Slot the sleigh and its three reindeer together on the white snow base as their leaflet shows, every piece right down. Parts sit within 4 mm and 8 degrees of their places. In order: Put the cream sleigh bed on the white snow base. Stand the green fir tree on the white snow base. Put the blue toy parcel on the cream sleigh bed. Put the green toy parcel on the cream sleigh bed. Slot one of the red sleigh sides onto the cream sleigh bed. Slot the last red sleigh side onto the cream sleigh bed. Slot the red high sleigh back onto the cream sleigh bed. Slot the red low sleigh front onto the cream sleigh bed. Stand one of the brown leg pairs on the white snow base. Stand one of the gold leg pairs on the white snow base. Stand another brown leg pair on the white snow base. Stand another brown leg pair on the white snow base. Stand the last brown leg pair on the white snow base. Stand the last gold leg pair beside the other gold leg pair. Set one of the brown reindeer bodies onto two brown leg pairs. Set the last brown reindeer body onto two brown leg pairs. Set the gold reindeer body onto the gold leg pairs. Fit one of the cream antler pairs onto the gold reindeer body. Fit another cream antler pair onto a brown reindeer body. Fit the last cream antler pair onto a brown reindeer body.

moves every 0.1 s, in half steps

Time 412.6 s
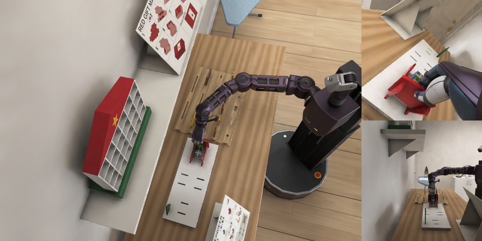C565 R493923409499600497473497404001t512532604i518547605m503546605r490558603l477559592e552870469

Rt497493500i500507500m500507500
Rt496484498i500508500m500508499
Rt497484498i499508500m500508499
Rt498488499i500509500m500508500
Rt500499501i500504500m500504501
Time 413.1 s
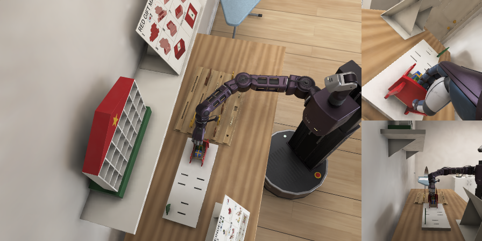C565 R493923409499600497473497404028t508517603i518557605m503557604r490558603l477559592e552871470

Rt500504501i500501500
Rt500506501
Rm501499500
hold
hold
R504484500t504499500
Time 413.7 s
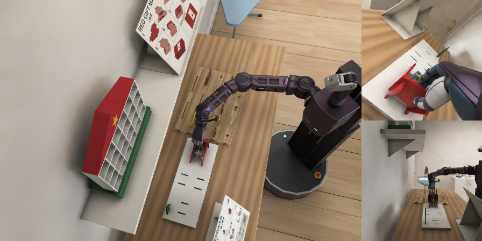C565 R493923409499600497473497404022t509523604i518557605m504557605r490558603l477559592e552871470

R504470500500502500500
R504452502500506500500
R504442508500514500500
R505452520502534500500
R506474530502554500500
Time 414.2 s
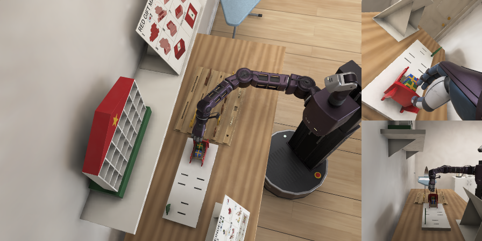C565 R494912411499600498462498408023t512521604i518557605m504557605r490558603l477559592e553864475

R506496538500566500500
R508510540500572500500e519468547
R508518538500572498500e514470529
R508522536500572498500e509480517
R506528538500572498500
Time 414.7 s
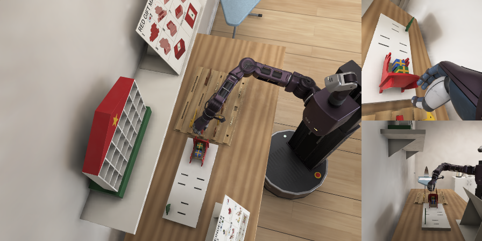C565 R495915421499600499416499446023t512521604i518557605m504557605r490558603l477559592e557857484

R506532540500574498500
R506534540500574498500
R506536538502572500500
R506540536502568500500
R506544532500562498500
